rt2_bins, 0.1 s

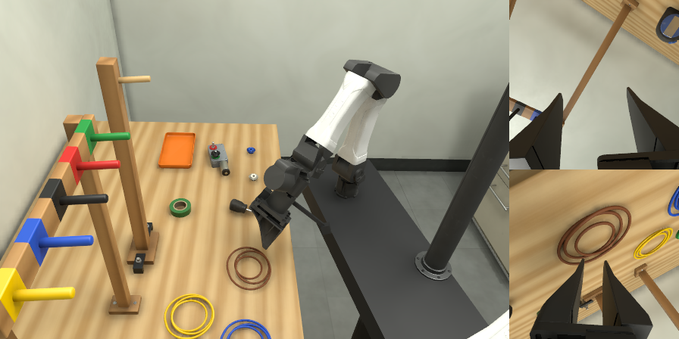R 344 -141 870, 59 13 -80, 46 75 46, 23. L 443 287 1018, 95 -25 -16, 12 80 -58, 75. Camera 569 509 1677, -20 -74 -64, -97 23 4

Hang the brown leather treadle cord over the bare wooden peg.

0 130 137 125 113 125 145 178 128 128 128 128 128 128 0
